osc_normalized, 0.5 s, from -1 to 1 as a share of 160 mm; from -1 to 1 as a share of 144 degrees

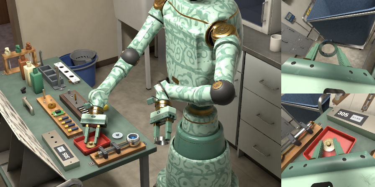R 628 80 28, 49 66 -57, 79 -61 -2, 32. L 434 366 147, 45 69 -57, 34 -72 -61, 57. Base. Camera 1173 1668 1220, -39 -77 -50, -88 46 -3

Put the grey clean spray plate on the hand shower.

[-0.336, -0.069, 0.201, -0.003, 0.001, 0.030, 0.41, 0.000, 0.000, 0.000, 0.000, 0.000, 0.000, 0.13, 0.000, 0.000, 0.000]
